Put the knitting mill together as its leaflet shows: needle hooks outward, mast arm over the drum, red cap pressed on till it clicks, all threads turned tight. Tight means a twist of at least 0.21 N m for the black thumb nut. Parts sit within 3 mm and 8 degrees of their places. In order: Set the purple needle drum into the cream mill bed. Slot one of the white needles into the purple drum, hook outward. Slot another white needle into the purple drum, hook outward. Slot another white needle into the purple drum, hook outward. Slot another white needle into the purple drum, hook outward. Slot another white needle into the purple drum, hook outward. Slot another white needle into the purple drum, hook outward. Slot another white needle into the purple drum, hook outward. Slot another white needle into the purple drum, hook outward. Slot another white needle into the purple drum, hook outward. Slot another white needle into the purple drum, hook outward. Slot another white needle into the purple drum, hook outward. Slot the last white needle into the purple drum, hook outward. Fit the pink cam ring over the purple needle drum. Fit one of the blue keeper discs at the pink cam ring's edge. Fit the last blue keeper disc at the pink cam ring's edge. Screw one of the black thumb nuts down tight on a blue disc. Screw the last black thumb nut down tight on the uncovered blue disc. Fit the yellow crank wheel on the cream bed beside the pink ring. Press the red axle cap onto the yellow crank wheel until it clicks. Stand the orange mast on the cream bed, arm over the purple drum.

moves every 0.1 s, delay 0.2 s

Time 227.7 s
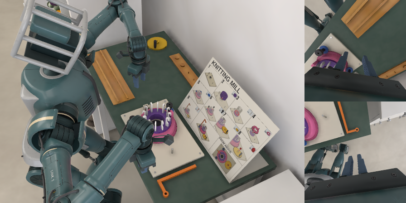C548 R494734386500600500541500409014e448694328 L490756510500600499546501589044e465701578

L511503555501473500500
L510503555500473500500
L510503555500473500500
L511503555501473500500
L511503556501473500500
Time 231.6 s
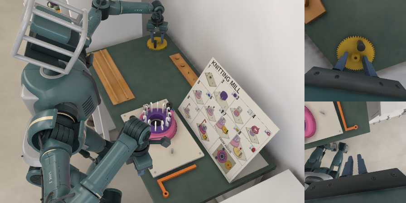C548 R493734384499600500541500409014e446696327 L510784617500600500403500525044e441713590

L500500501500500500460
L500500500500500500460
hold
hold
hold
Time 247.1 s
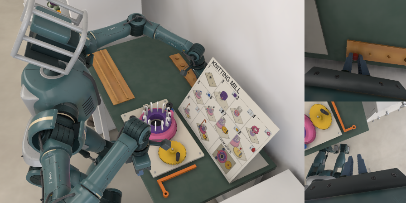C548 R493734384499600500530500404014e446696327 L563783533519598507467499595016e485714560

L500453500
L500446500
L499445500
L499445499500501501500
L497447495500502501500
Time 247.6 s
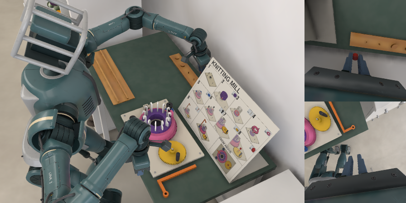C548 R493734384499600500525500403014e446696327 L563760533520598507467500595016e484705561

L494452483500505501500
L489458471500509501500e500477491
L486464463500512501500
L484470461500513501500
L486480463500512501500
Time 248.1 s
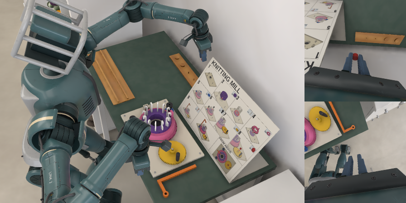C548 R493734384499600500525500403014e446696327 L559733523519598505479499598016e484691557

L487489467500510501500
L487503465500511501500
L485515460500513500500
L483522455500514500500
L482522453499515500500
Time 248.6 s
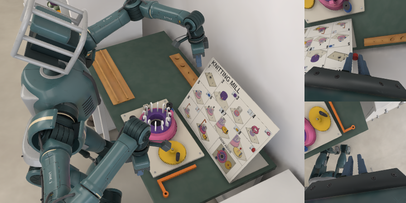C548 R493734384499600500525500403014e446696327 L552729506518598501498499600016e485689553

L482522452499515500500
L482522452499515500500
L482522451500515500500e511506479
L481522452500516500500e511505477
L481522452499516500500e511507475
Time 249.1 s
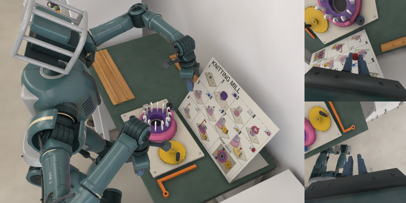C548 R493734384499600500525500403014e446696327 L542741481518598496525500597016e490693546

L482522452499515500500
L482522452500515499500
L482522452500515499500
L481522452499515500500
L482523454499515500500
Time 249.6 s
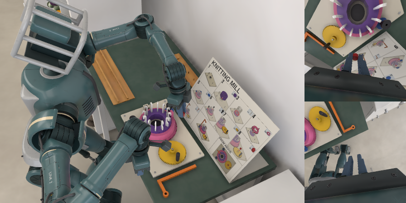C548 R493734384499600500525500403014e446696327 L533752455517598491551499586016e496697532

L484524458499514500500
L487525465500511500500
L492523479500506500500
L496520491500503499500
L499512498
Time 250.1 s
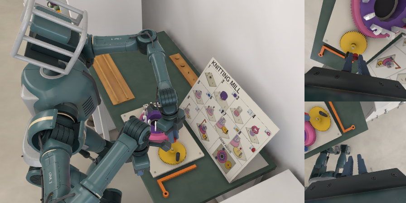C548 R493734384499600500525500403014e446696327 L524765434514598487570500572016e499704515

hold
hold
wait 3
L500505501
L500511501
L500514500
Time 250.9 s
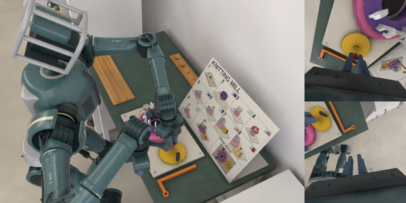C548 R493734384499600500525500403014e446696327 L524769433514598486571499571016e499706513

L500512500
L500508500
L500506500
hold
hold
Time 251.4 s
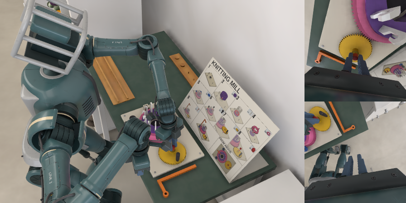C548 R493734384499600500525500403014e446696327 L524774433514598486571499571016e499709513

hold
L500503500
L500506500
L500508500
L500508501
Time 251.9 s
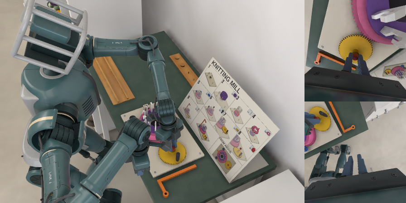C548 R493734384499600500525500403014e446696327 L523776433514598486571499571016e499710513

L501508501500500501500
L501508501
hold
hold
L501505501
L501502501
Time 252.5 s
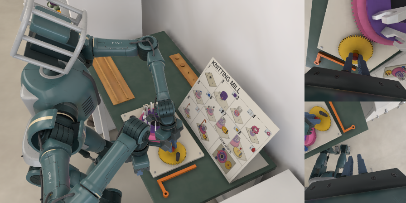C548 R492734384500600500525500403014e446696327 L523777433514598485571500571016e499711513

L501499501
L501497500
L501496500
hold
hold
R503503502500492500516 L501496500500500499512
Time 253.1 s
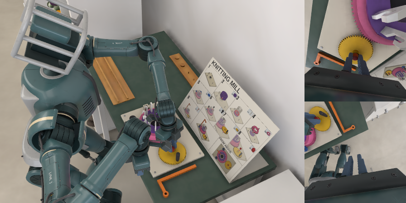C548 R493734384499600500525500403014e446696327 L523777433514598486571500571016e499711513

R506506504500483500500 L501494501
R510510508500471500500 L500486502499499500500
R513514510500461500500e512493505 L497480504497496502500
R516517511501454500500e514492507 L494469511492490503497
R517517512501451499500 L490460520488483505500
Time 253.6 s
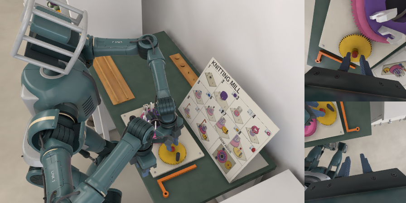C548 R496737387499600500553500415030e449695328 L523773433514598486570501572028e499709513

R517518513500449499500 L488457526485479507500
R517518513500449499500 L488456527483477508500
R517518513500449500500e519498510 L488456528482477508500e485490554
R517518512501449500500e518497510 L487456529482476508500
R517518512500448500500 L487456529483476508500
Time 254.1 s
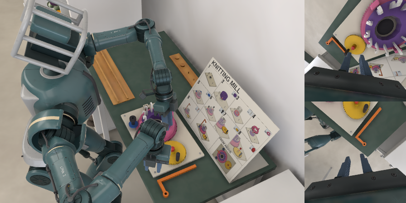C548 R506747394499600500600501498030e460692334 L518749446513592464537530588025e495702539

R517518512500448499500 L488456528483477508500
R518518513500449499500 L489455528483477508500
R517518513501449500500 L490456528483477508500
R517518513500449500500e519503513 L490458527483478508500
R517518512500449500500e518501514 L491462525485480507500
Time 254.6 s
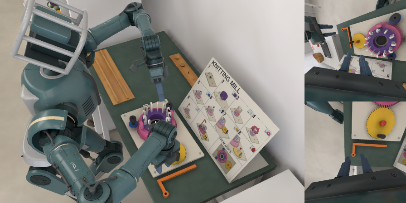C548 R514756400500600500568501573030e468693338 L512728460520581445498556583025e484699559

R518517512500449500500 L493471519489485505500
R517518512500450500500 L496481512493490503500
R515522510501457500500 L499491506496495502500
R511526508501466499500
R506525505500479499500 L500500500
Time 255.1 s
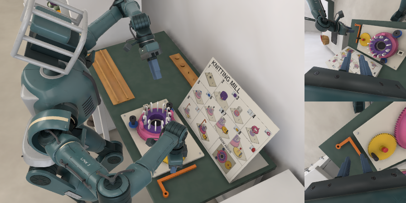C548 R522766406499600500484500599030e479696346 L509712470530571436471571565025e472698572

R503520502500491499500
R501511500500497500500
hold
R500500500
hold
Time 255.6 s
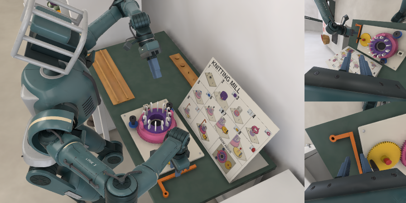C548 R525776408499600500458500591030e483701348 L509712470530571436470571564025e471698573

hold
R500509502e503501503
R501519503500500499500e505503505
R501523503
R500520501 L500500500
R500512500
hold
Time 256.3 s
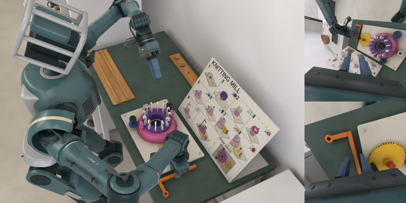C548 R525782409500600500458500591030e484702350 L509712470530571436470571564025e471698573

R500507499499500500470
hold
hold
hold
hold
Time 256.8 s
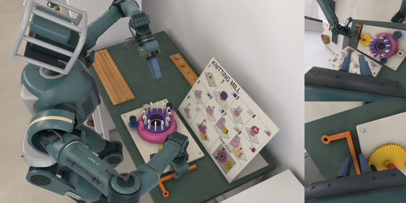C548 R525783410500600501458499591022e485703350 L508712470530571436470571564025e471698573

hold
hold
R500505498500500500500
hold
hold
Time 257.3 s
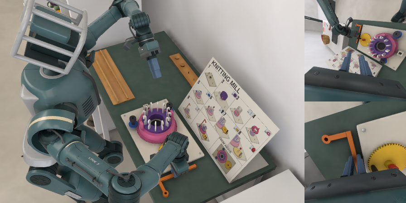C548 R525784409500600500458500591011e485703350 L509712470530571436470571564025e471698573

R500495498
R500483499500501500500
R499467505501505502500
R497458512502510506500
R495460519503517510500
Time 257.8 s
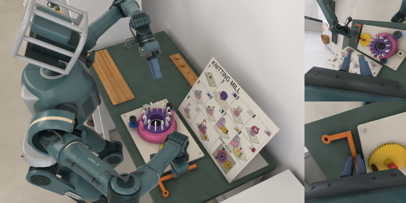C548 R525781409500600500459500591011e484703349 L509712470530571436470571564025e471698573

R493467524504522513500
R492472527505525514500e508490513
R493474528506526514500e507491512
R493475528506525514500
R494475528506525514500
